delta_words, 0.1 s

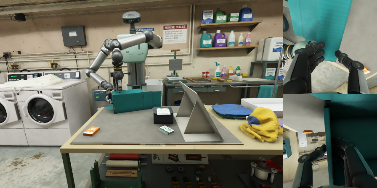R -220 307 1014, 34 35 -88, 93 0 36, 3, tips 0 -15 143, 23 7 147, 0 6 147, -23 5 146. L -174 210 1012, -6 99 15, 33 16 -93, 28, tips 0 23 145, 23 -22 147, 0 -22 147, -23 -22 147. Base. Camera 1222, -1 24 97, 100 4 0

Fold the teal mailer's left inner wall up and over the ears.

R right 1 down 1 near 1 tipnear 1 ccw 3 close 3t500523487i500482491m500483492r500487494 L right 1 away 1 ccw 3 open 1t500500500i500500500m500500500r500500500 B500500500
